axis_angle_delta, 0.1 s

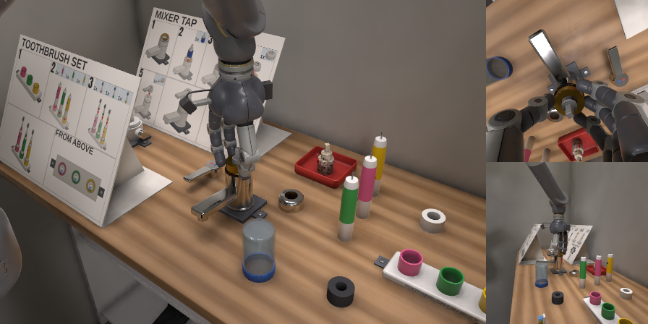R 570 -183 118, 0 0 -100, 74 67 0, 43, tips 0 -30 176, 30 22 176, 0 36 179, -30 23 176. Base. Camera -111 -482 616, 76 33 -56, 38 -93 -2

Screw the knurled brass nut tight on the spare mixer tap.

position: -0.1 0.1 0.0; rotation: 0.00 0.00 -1.00 26.0; gripper: 2.8; thumb: 0.0 1.2 -0.4; index: 0.0 0.0 0.0; middle: 0.0 -1.8 -0.4; ring: 0.0 0.0 0.0
base: 0.0 0.0 0.0
